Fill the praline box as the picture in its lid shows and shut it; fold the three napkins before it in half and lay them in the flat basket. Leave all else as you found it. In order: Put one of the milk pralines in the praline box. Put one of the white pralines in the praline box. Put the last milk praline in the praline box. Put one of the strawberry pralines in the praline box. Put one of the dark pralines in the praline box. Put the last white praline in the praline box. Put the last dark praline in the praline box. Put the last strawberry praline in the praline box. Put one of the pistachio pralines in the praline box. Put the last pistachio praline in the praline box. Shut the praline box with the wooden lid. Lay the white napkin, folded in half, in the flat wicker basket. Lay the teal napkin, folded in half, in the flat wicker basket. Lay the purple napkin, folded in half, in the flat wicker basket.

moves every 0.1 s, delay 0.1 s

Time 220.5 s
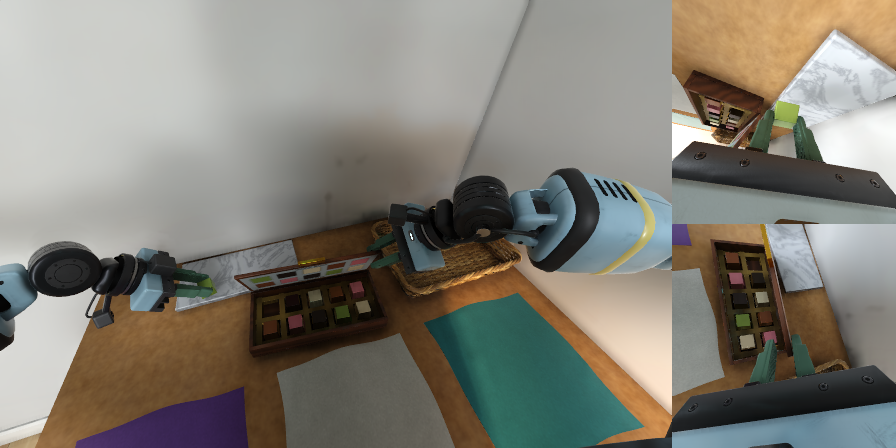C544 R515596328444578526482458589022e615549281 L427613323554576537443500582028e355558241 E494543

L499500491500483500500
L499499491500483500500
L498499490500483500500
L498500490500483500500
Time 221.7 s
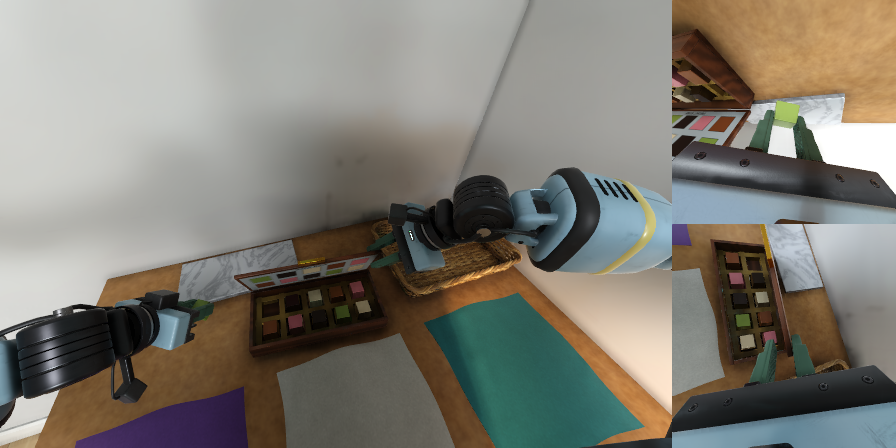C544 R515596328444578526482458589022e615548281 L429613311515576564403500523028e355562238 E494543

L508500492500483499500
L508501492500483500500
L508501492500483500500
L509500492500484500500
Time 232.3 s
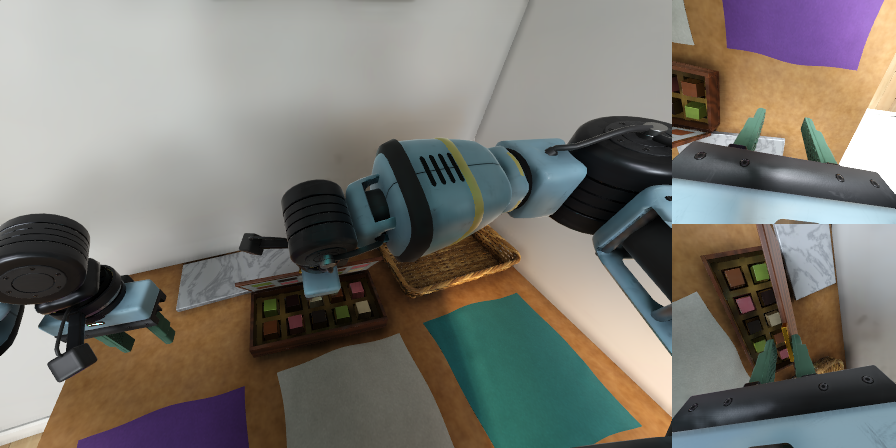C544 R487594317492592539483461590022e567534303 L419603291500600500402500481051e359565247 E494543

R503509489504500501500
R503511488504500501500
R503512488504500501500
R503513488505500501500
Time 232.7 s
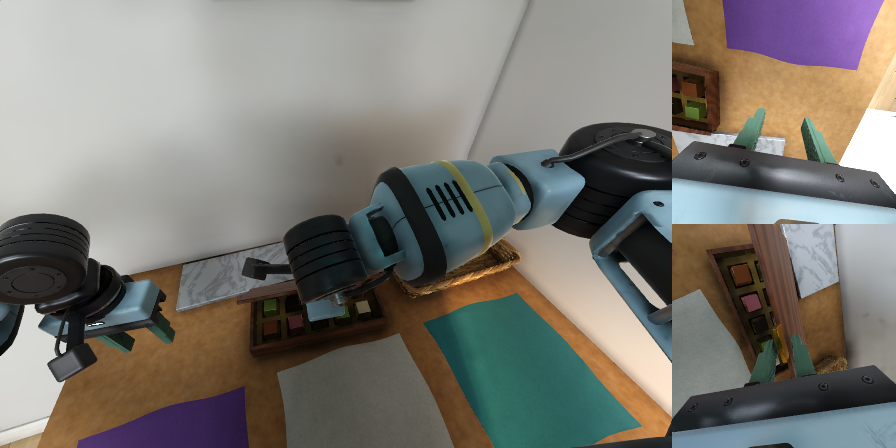C544 R488598312491589544483455588022e567536304 L419603291500600500402500481051e359565247 E494543

R503514489505500501500
R502515490504500501500e494506501
R502514491504500501503
R502513492504500501500
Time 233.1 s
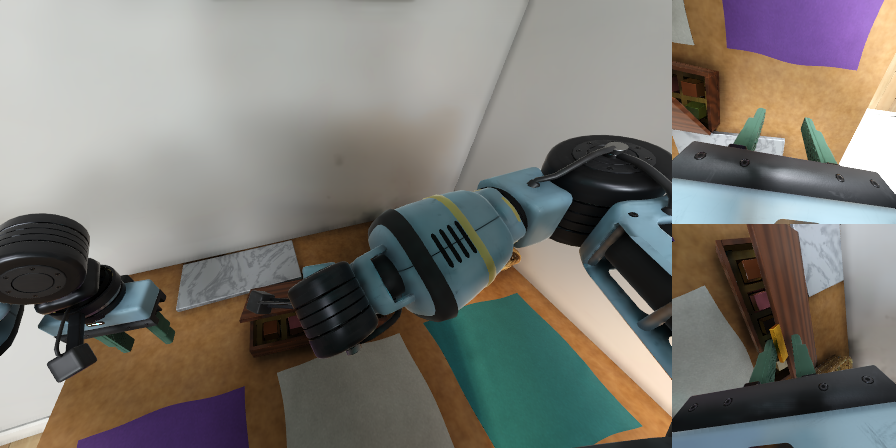C544 R489605307490586551484448584023e565539304 L419603291500600500402500481051e359565247 E494543

R501513494504500501500
R501514495503500500500
R501514495503500500500
R501512496503500501500
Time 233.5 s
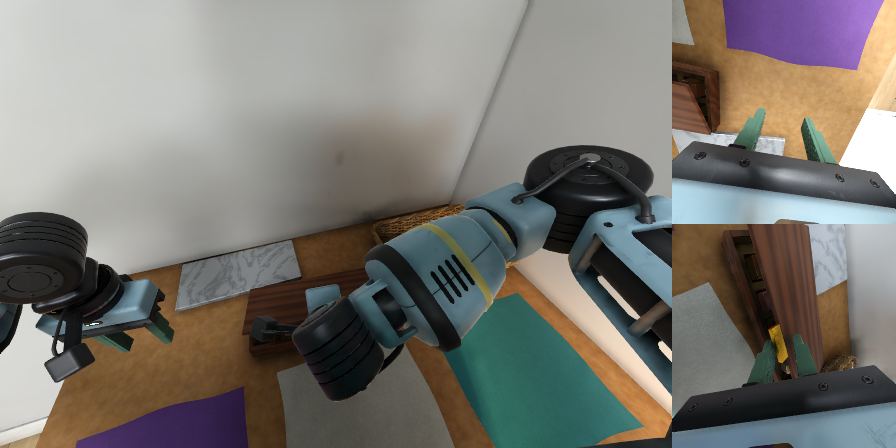C544 R490610304489583555484444581026e562543304 L419603291500600500402500481051e359565247 E494543

R501511497502500501500
R501509498502500501500
R500507498502500500500
R500505499
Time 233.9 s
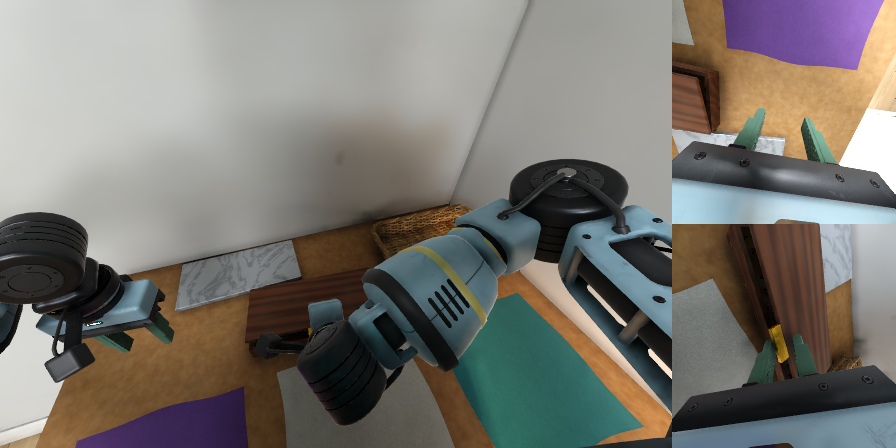C544 R490615302488580558485440579026e561547304 L419603291500600500402500481051e359565247 E494543

R500504500
hold
hold
hold
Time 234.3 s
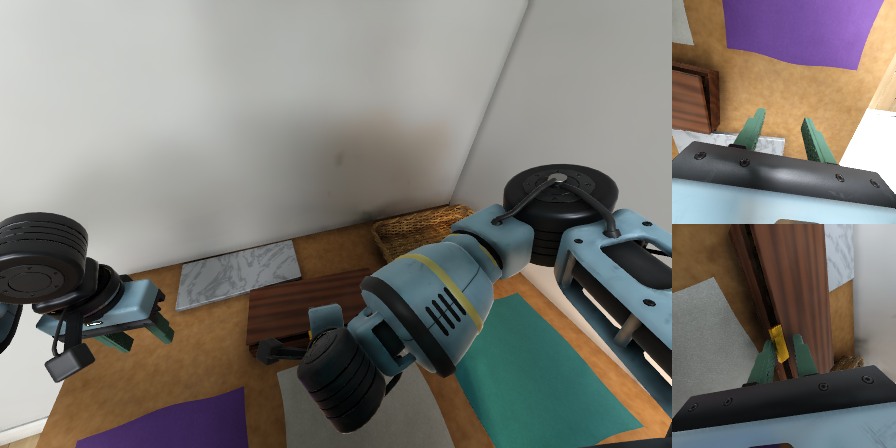C544 R490616302488580559485440579026e561547304 L419603291500600500402500481051e359565247 E494543

R500501500501500500500
R500503500
R500505499501500501503
R500504500502500501500
R500504500
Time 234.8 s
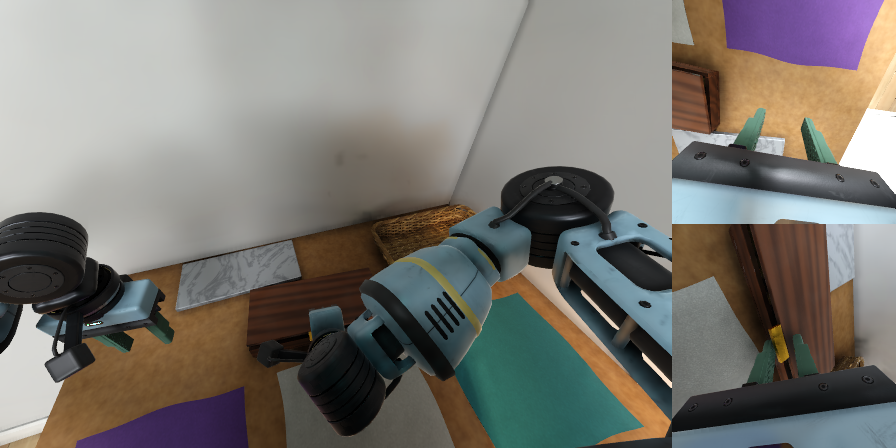C544 R490618302488579560485439578029e560549304 L419603291500600500402500481051e359565247 E494543

R500505500501500500500
R500506500501500500500
R500506500
R500505500501500500500
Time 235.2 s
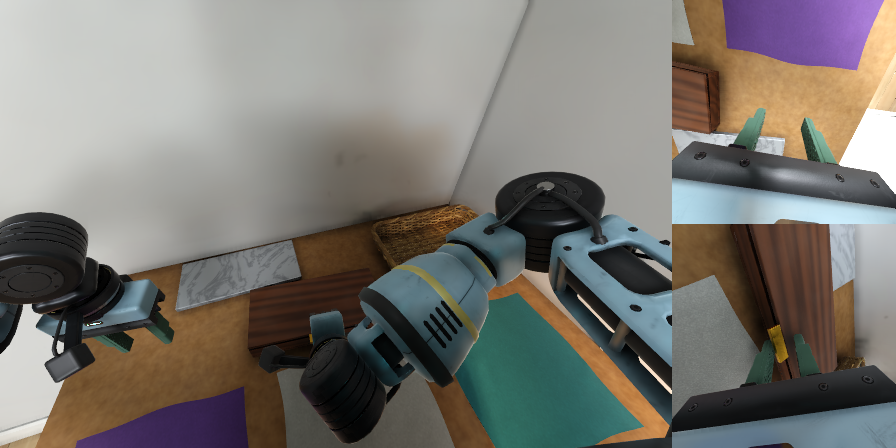C544 R490620302488578561485438577029e559551304 L419603291500600500402500481051e359565247 E494543

R500504500
R500504500501500500500
R500504500
R500504500501500501500
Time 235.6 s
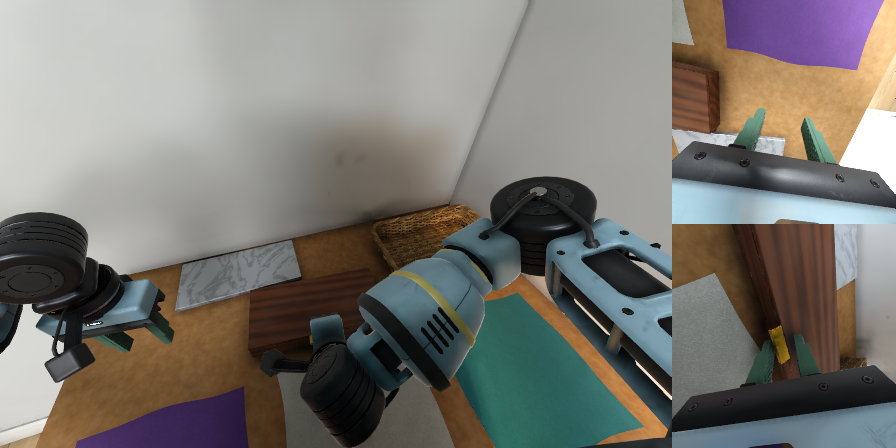C544 R490622302488577562485436576029e559552304 L419603291500600500402500481051e359565247 E494543

R501504500
R501505500
R500500500500500500500
hold
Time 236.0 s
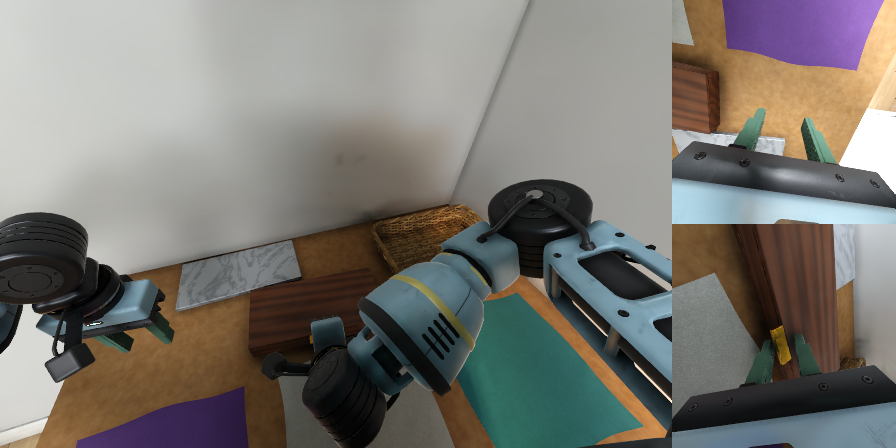C544 R490622302487576564486435574030e559553304 L419603291500600500402500481051e359565247 E494543

R500501500499500500500
hold
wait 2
R501500499499501500503 L501500500500502500500
R501498498499501500512 L503500500500505500500
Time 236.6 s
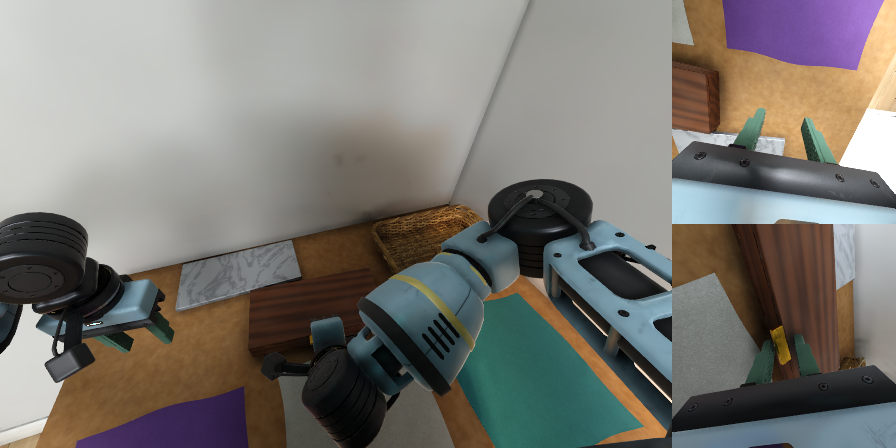C544 R490622302487576564486435575029e559553304 L419603291500600500402500481051e359565247 E494543

R501495496 L506499500500510500500
R502492494500500500504 L508499499500514500497
R503489491 L509499499500516500500
R504486490499499499500 L509499499500517500500
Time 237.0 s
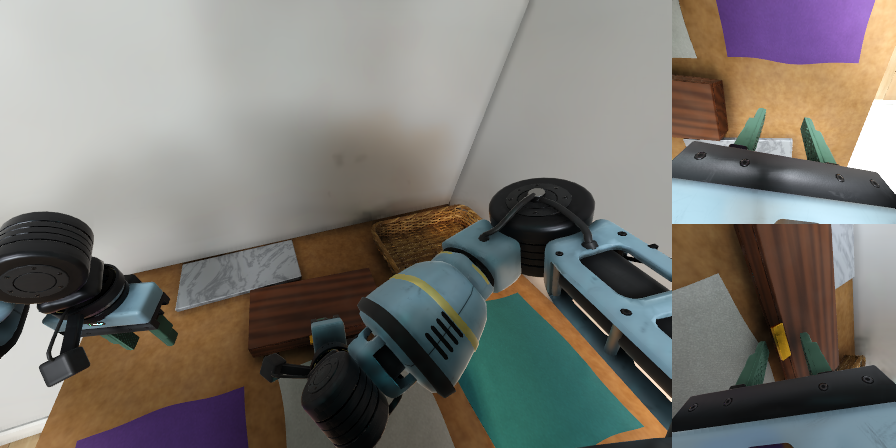C544 R491619300487577563486436575045e559551304 L421602291500600500400500498048e360565249 E494543

R509486495494498498500 L509499499500517500500e503496507
R514487502489498496500 L509499500500516500500e501491507
R517488506486498496500 L509499500500516500500e503494508
R519489507485497496500 L509499499500517500500
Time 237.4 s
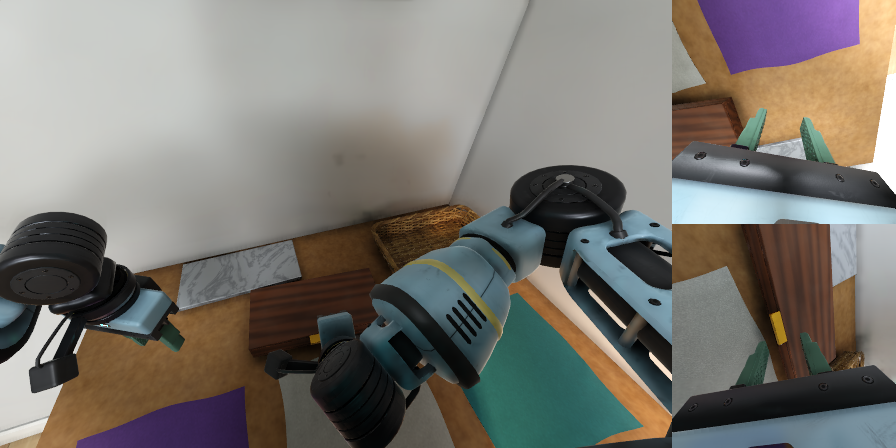C544 R495613298489584554482445582045e568545304 L425602290500600501403500524048e362564252 E494543

R519488508484497495500 L509499499500517500500
R519487509484497495500 L509499499500516500500
R521487510485497496500 L509499500500516500500
R524488511485498496500e530487490 L509499500500517500500
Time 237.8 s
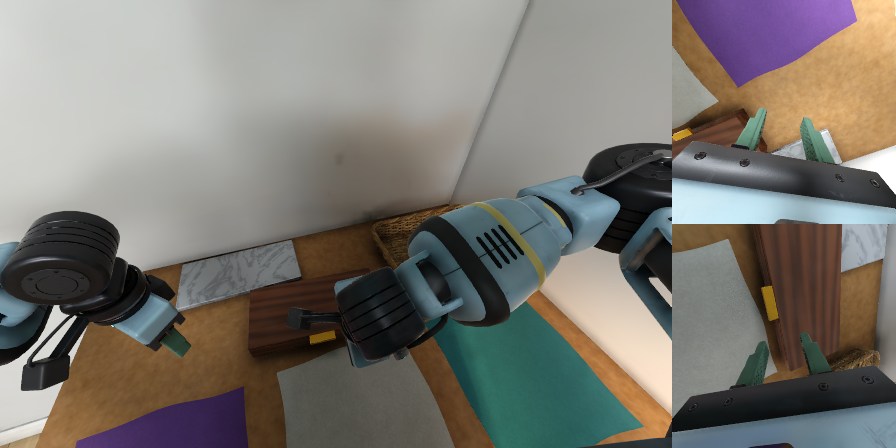C544 R503609301492594534476465591045e579539301 L429602290500600501411500545048e363564255 E494543

R530489514486499496500e531489488 L509499499500517500500e504494508
R535490517487500496500e532493487 L509499499500516500500e502492508
R537491516487500496500e529496487 L509499499500516500500e505495509
R534489516489499496500 L510498500500517500500e505497508
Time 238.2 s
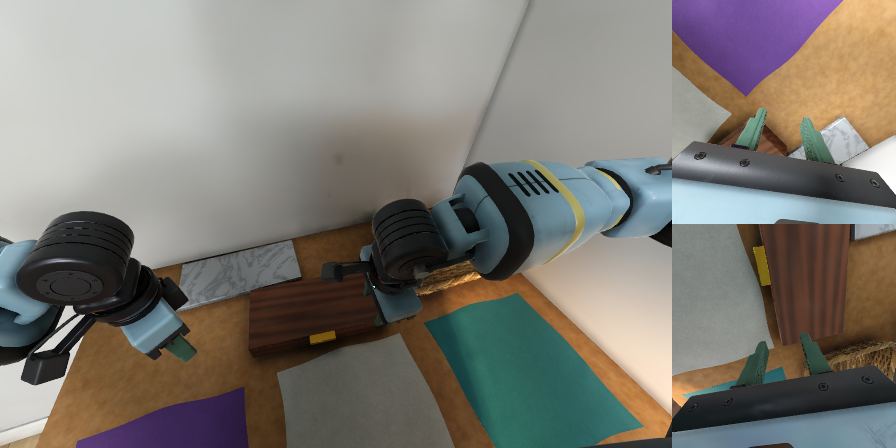C544 R519603308497599510473489596045e596534294 L433601289500600501427500569048e366562259 E494543

R525493512492500497500 L509499499500517500500
R515496508495500498500 L509499499500516500500
R507498503 L509499499500516500500
L509499499500516500500
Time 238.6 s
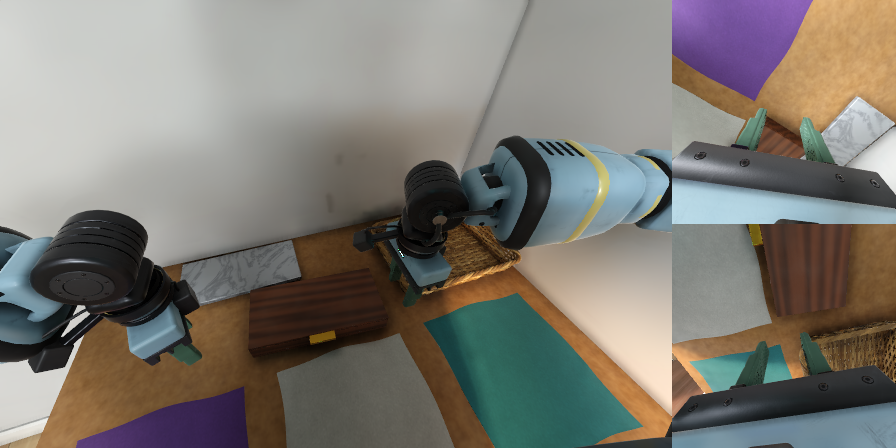C544 R528601312501600499472501596045e601534292 L437601289500600501447500585048e368562262 E494543

R500500500500500500500 L509499499500516500500e504494508
L508499500500515500500e503489508
L505499500500511500500e502491505
L503500500500507500500e502497503
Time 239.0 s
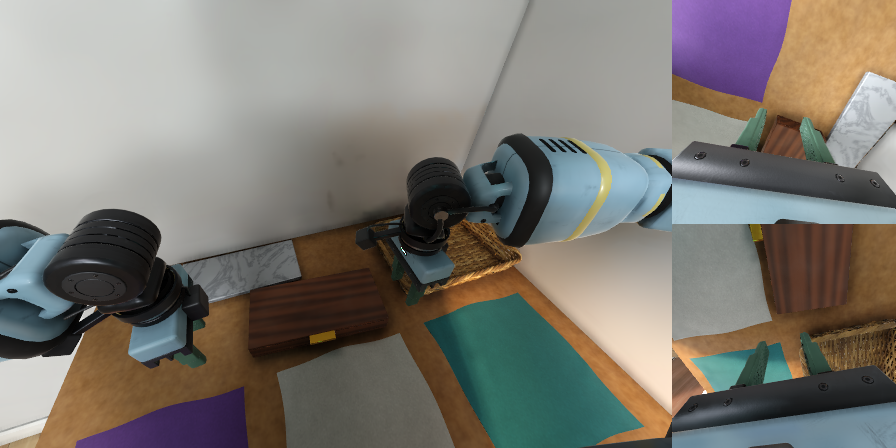C544 R528600312501600499472501596045e601534291 L441600289500600500469500595048e370559265 E494543

L502500500
hold
hold
hold
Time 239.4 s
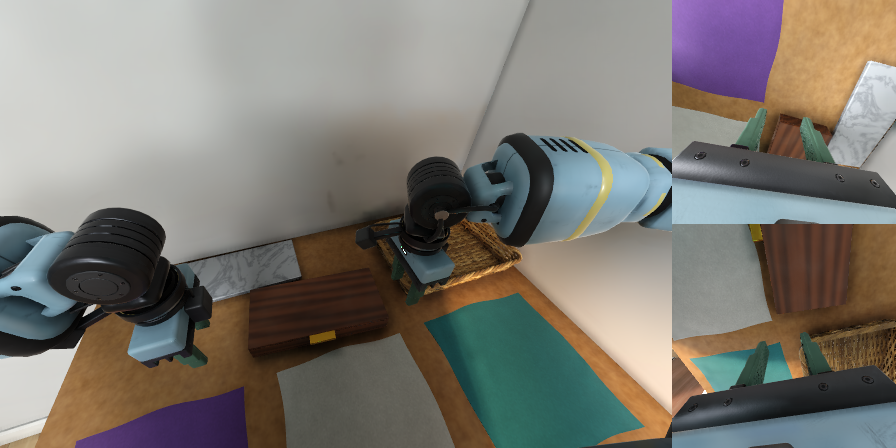C544 R528600312501600499472501596045e601534291 L442600289501600500473500596048e370559265 E494543

B496499500
B485496500
B471492500
B458489500
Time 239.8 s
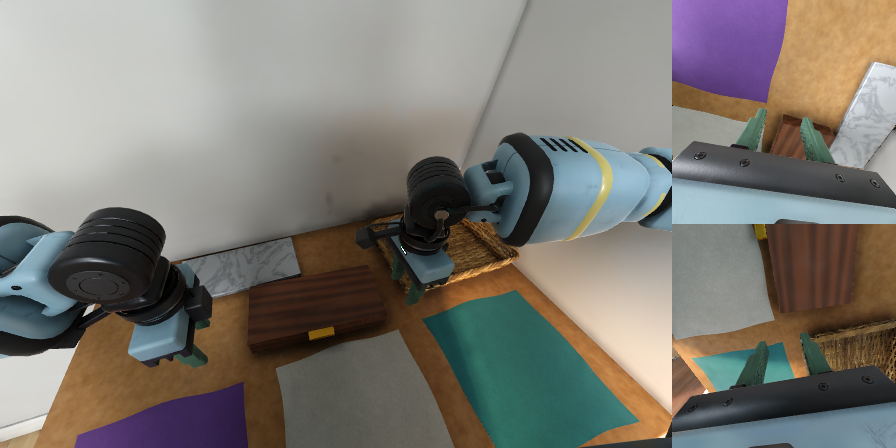C544 R529600312501600499472502596045e601533290 L442600288501600500473500596048e370558264 E494543

B449487500
B446486500
B449486500
L500500500 B457488500
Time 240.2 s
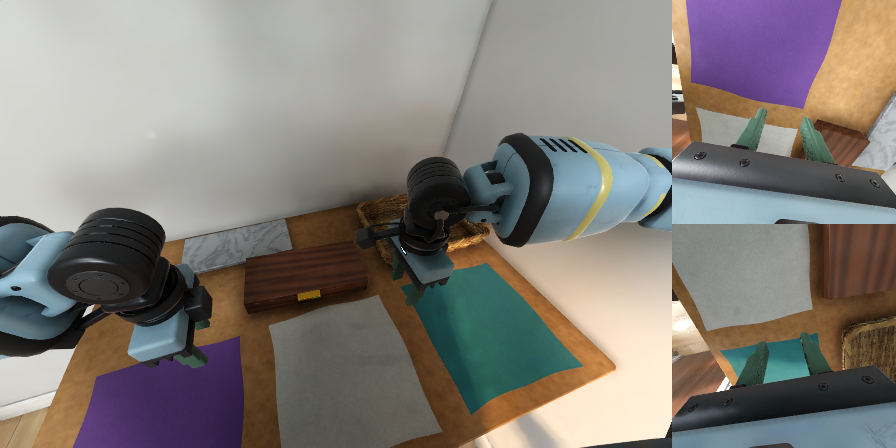C544 R528600312501600499472501596045e600534295 L442600289501600500472500596048e369559269 E494543

B469492500
B483496500
hold
hold
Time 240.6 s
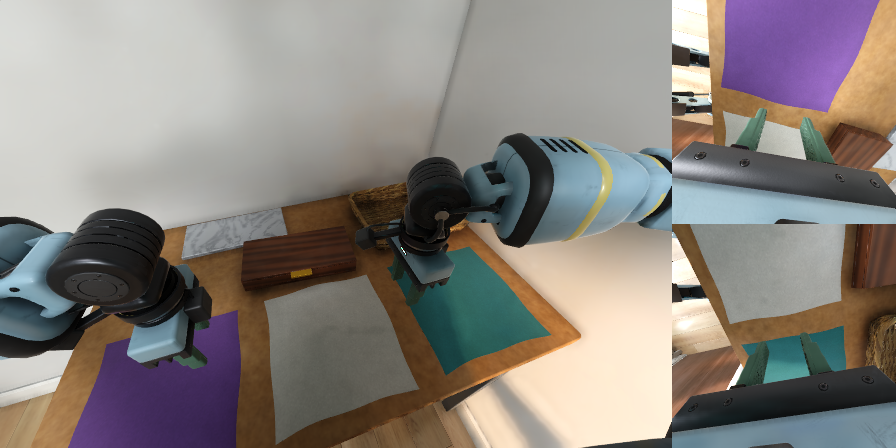C543 R528600312501600499472501596045e601534292 L442600289501600501472499596048e370559266 E494543

hold
hold
hold
hold
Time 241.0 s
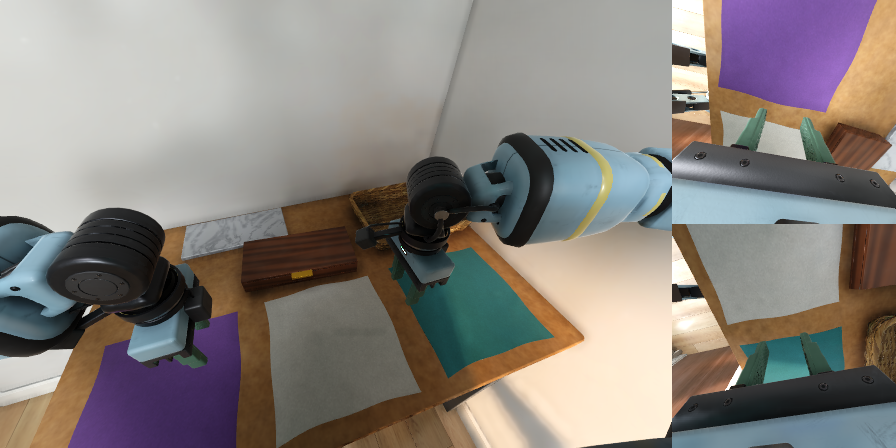C544 R528600312501600499472501596045e601534292 L442600288501600500472500596048e370559266 E494543

hold
E500502
E499517
E497538
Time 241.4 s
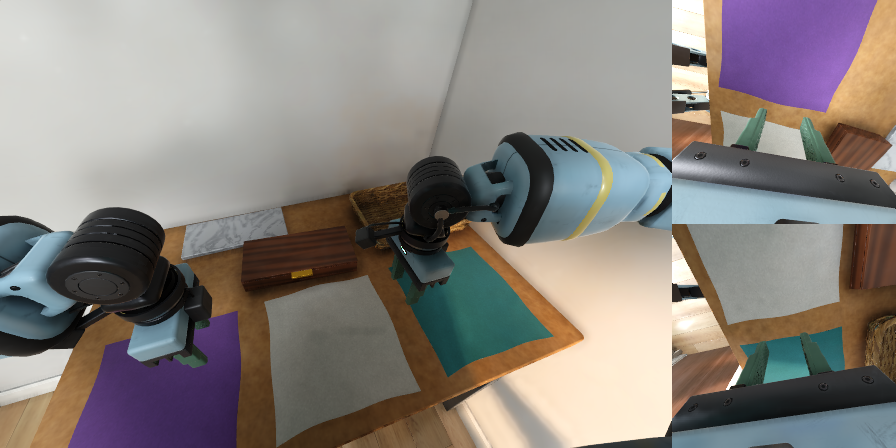C544 R528600312501600499472501596045e601534292 L442600288501600500472500596048e370559265 E494543

E495553
E496548
hold
hold
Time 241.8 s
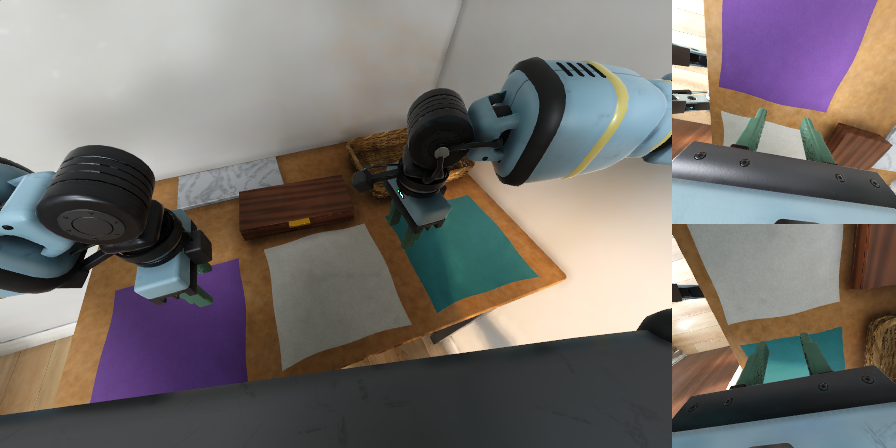C555 R527596315501600499471501596045e600530296 L441596290501600500471500596048e369555266 E493555

hold
hold
hold
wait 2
R499503499 L504503501
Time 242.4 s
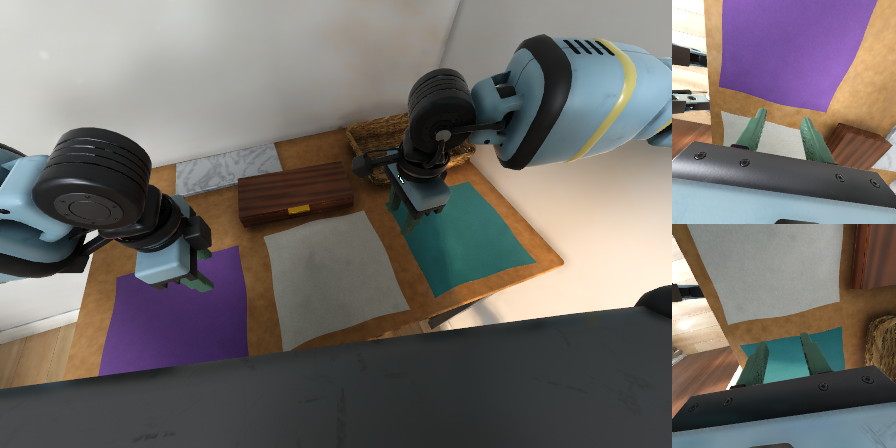C557 R527596316501600499470501596045e600529297 L441595291501600500471500596048e369554266 E493556

R497506499 L509506502
R494512498 L517512505
R491517496 L524517507
R490521495 L529521508
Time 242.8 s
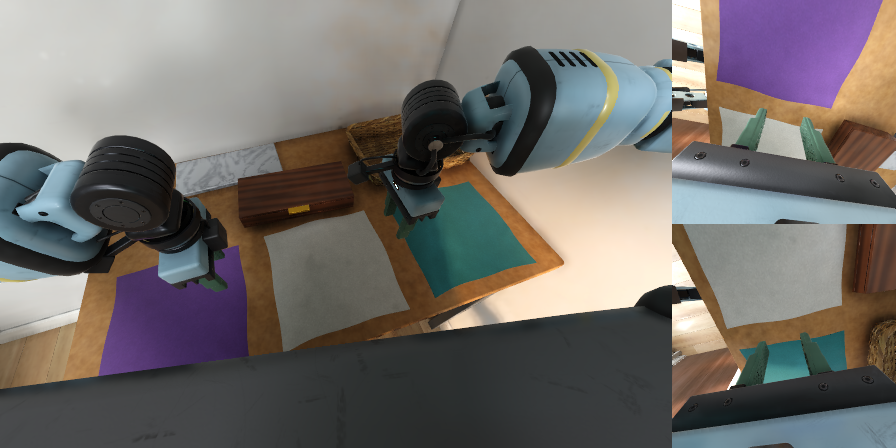C557 R524601315501600499470501596045e597532299 L448600292501600500471500596048e375558271 E493556

R489522495 L531522508
R489523495501500501500 L532522508
R489522495 L531522508500500500500
R490520495 L529521508
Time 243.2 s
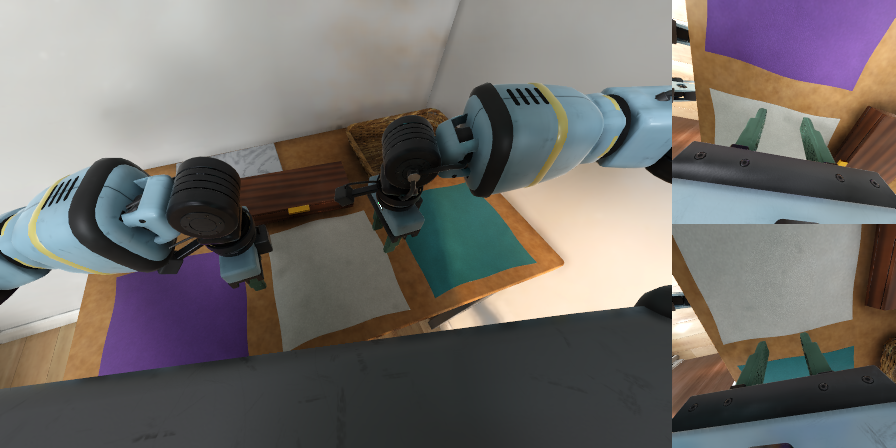C557 R519610313500600500470500596045e593537301 L461610296500600500471500596048e388565279 E493556

R491518496 L526518507500500500500
R493514497 L520513505
R495509498 L512508503
L505504501
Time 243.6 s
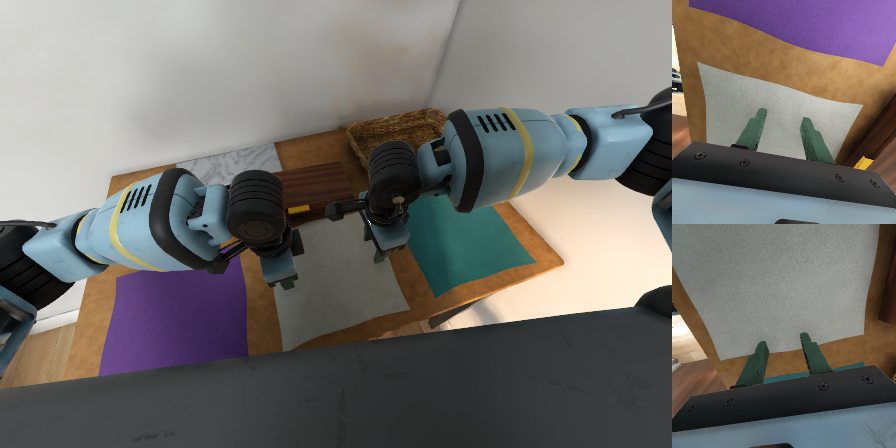C557 R516617311500600500470500596045e589541302 L470616298500600500471500596048e396569283 E493556

hold
hold
R500502500e500498500 L500501500
R500504500e498498501 L500504500
R500508500 L500508500
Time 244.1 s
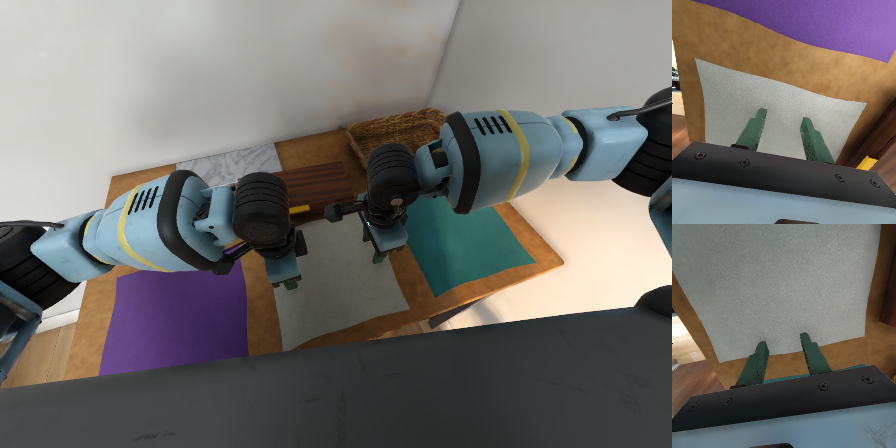C557 R516617312500600500470500596045e589541303 L471617298500600500471500596048e396569283 E493556

R500511500 L500511500e500502499
R500511501 L500511500
R500512500 L500512500
R500510500 L500509500
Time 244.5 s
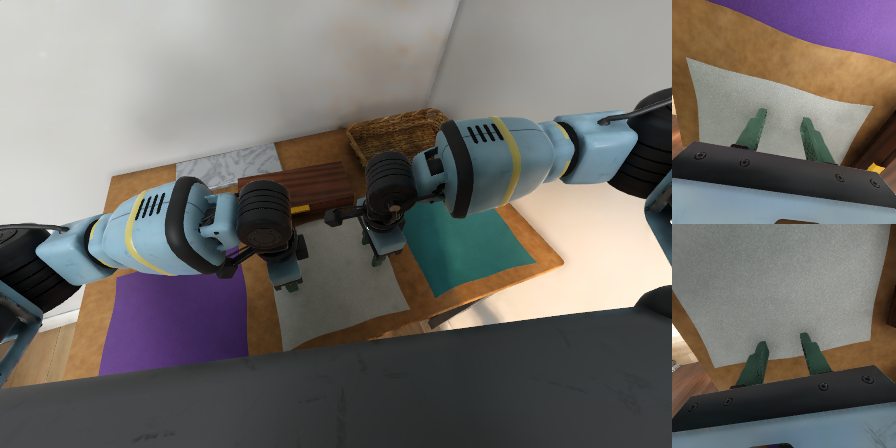C557 R516622312500600500470500595045e588543303 L471622298500600500470500596048e396571282 E493556

R499505500 L500505500
hold
hold
hold
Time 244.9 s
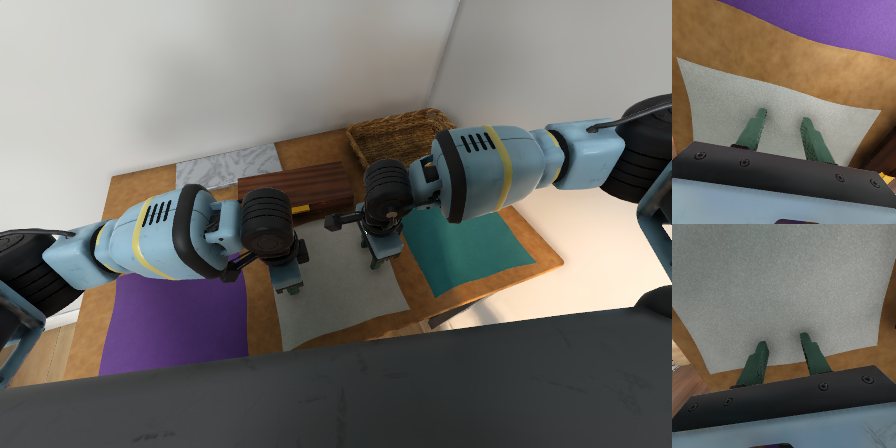C557 R516624312500600500470500595045e588544303 L471624298500600500471500596048e396572281 E493556

R501501501 L500501500
R501502501 L500502500
R500503500 L500503500
R500503500 L500503500
R500503500 L500503500
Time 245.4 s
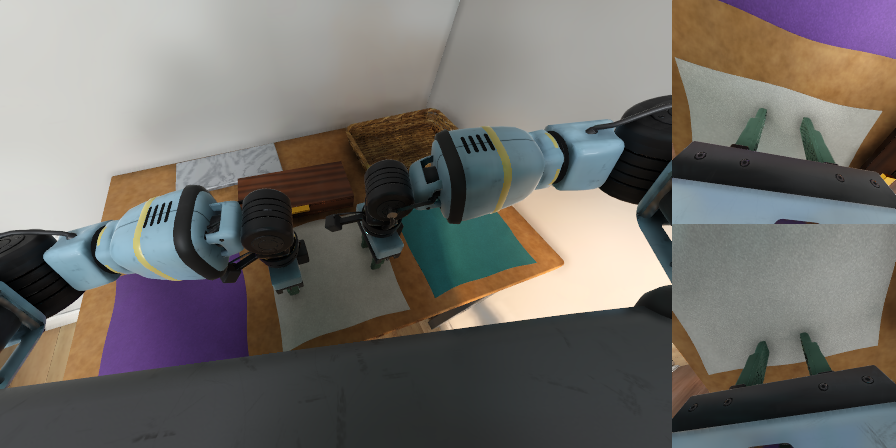C557 R516625312500600500470500595045e588545303 L471625298500600500471500596048e396572281 E493556

R500503500 L500503500
R500503500 L500503500
R500503500 L500504500500500500497
R500503500
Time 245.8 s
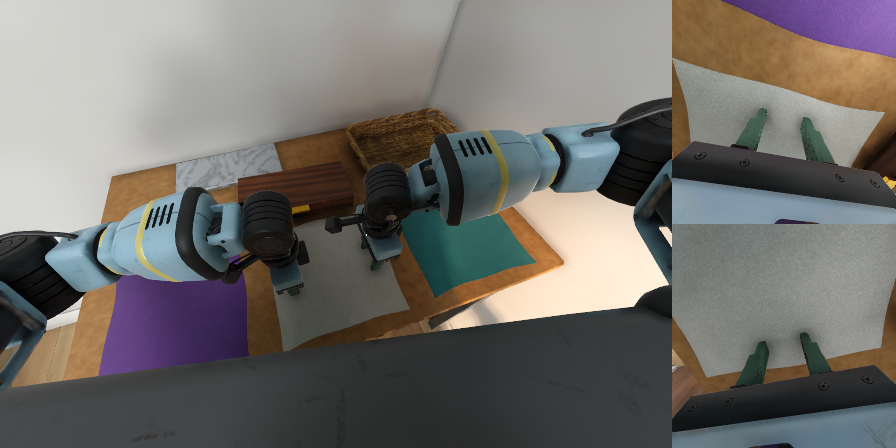C557 R516626312500600500470500595045e588545303 L471626298500600500471500596048e396572281 E493556

L500503501
hold
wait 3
R500503500499500500497 L500502501500500500497
hold
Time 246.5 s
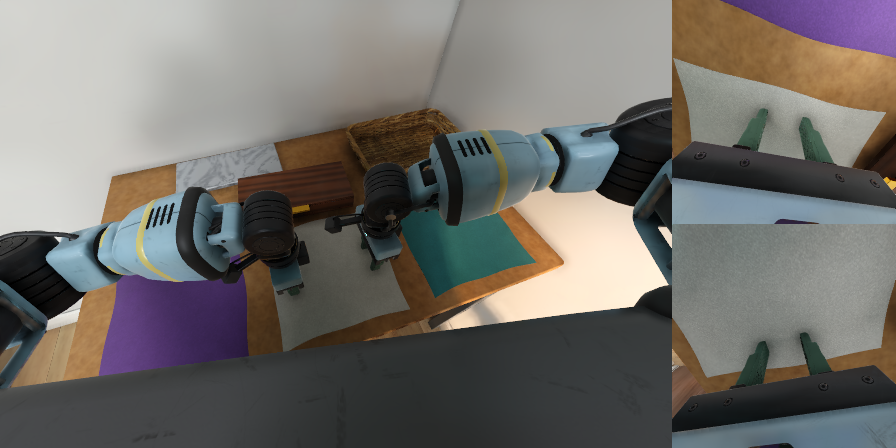C557 R516626312500600500470501595045e588545303 L471626298500600499471501596045e396572281 E493556

L500503501
L500503500500500500497
hold
hold
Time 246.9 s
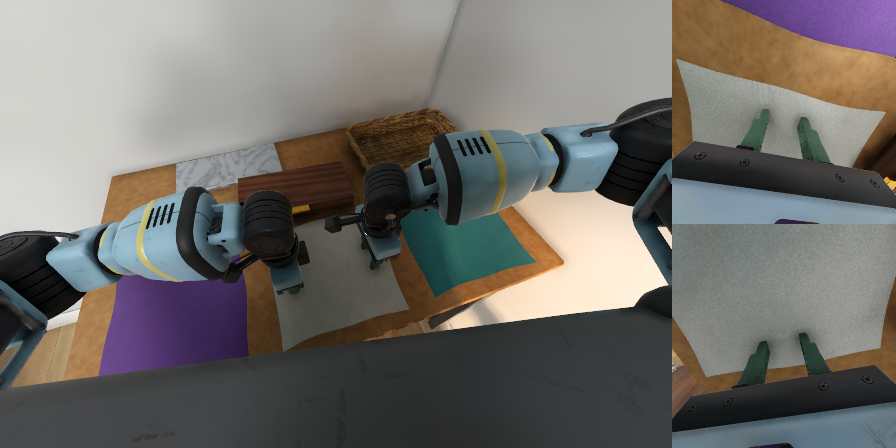C557 R516626312500600500470500595042e588545303 L471626298500600499471501596041e397572281 E493556

R500502499500500500496 L500502501500499500497
hold
R500503499499500500497 L500503500
R500503500499500500490
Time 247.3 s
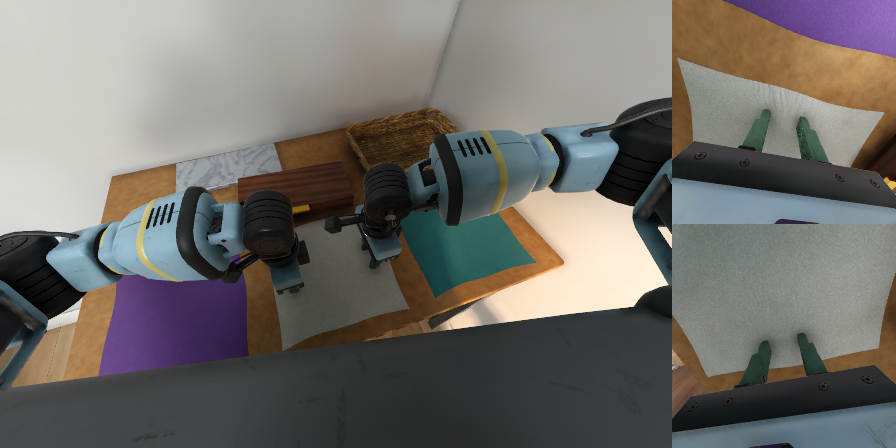C557 R516626312500600500470500595036e588545303 L471626298500600499470501595038e397573281 E493556

R500503500500500500497 L499503500500500500496
R501503499500500500505
hold
hold
R500503500499500500497 L499503501500500500495
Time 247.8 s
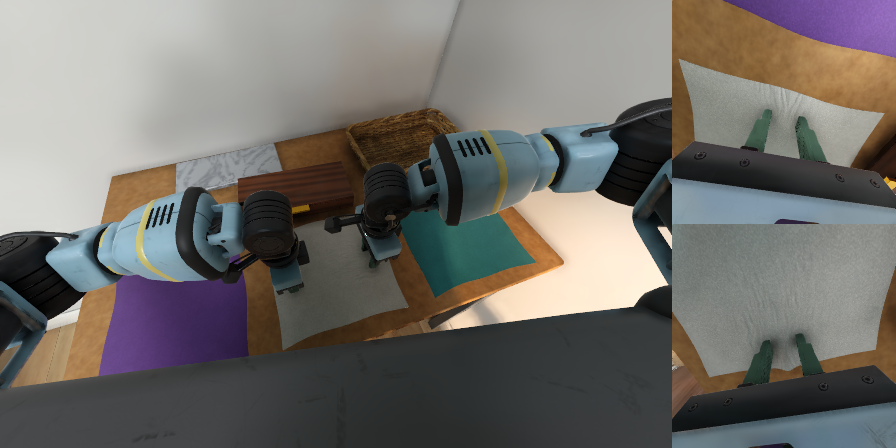C557 R516626312500600500470500595033e588545303 L471626298501600499470501596035e396573281 E493556

hold
hold
R501503499500500500497 L500503500
hold
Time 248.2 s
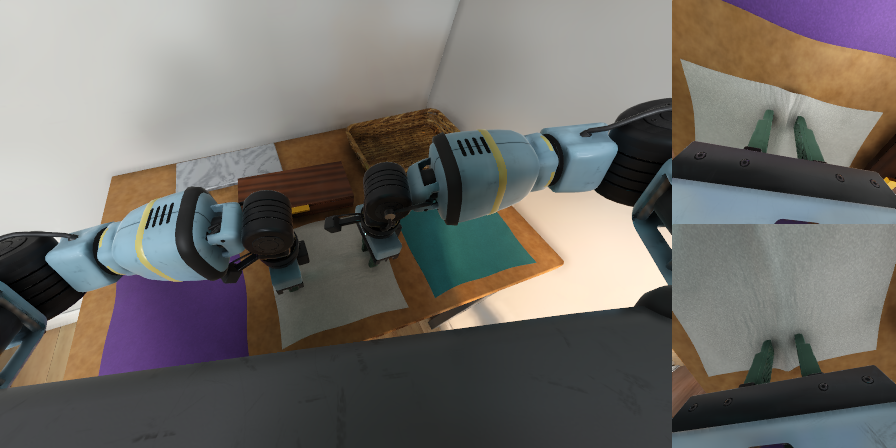C557 R516626312500600500470500595028e588545303 L471626298501600499471501596030e396573281 E493556

hold
R500503500499500500497 L500503500500500500496
hold
hold
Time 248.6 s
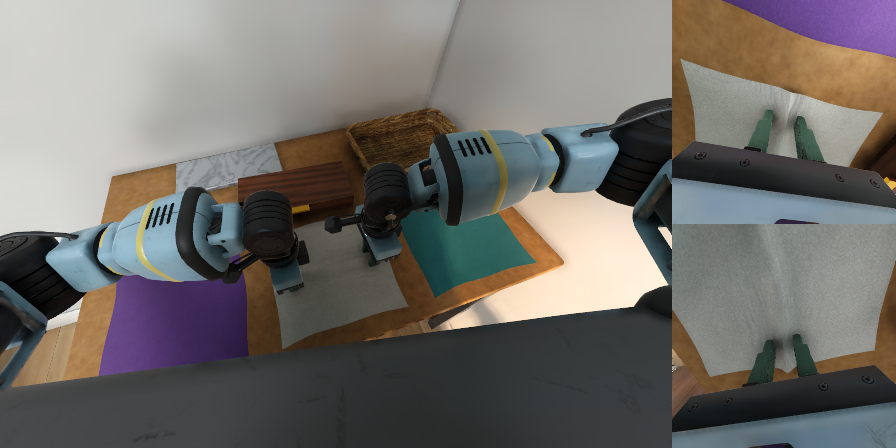C557 R516626312500600500470500595025e588545303 L471626298501600499471501596027e396573281 E493556

L499503501
R501503499500500500497 L499503501500500500495
hold
hold
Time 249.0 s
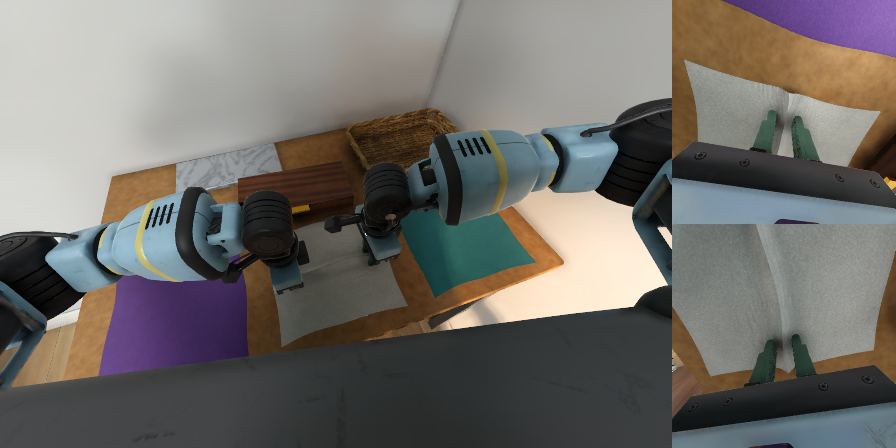C557 R516626312500600500470500595023e588545303 L471626298501600499471501596023e396573281 E493556

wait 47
R501504500499501500496 L500503500500500501495
hold
R501503500
hold
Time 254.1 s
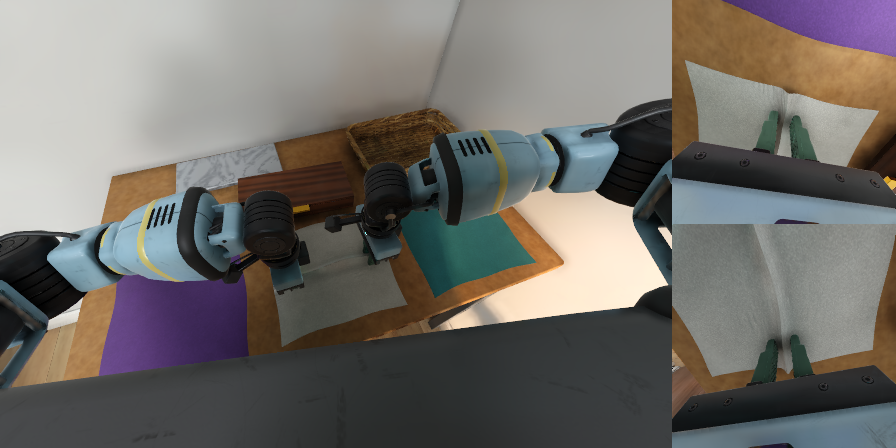C557 R516626312500600500471500596019e588546303 L471626298500600499471501596018e397573281 E493556

R501503499500500499495 L499503501500499500496
hold
L499503501500500500497
hold
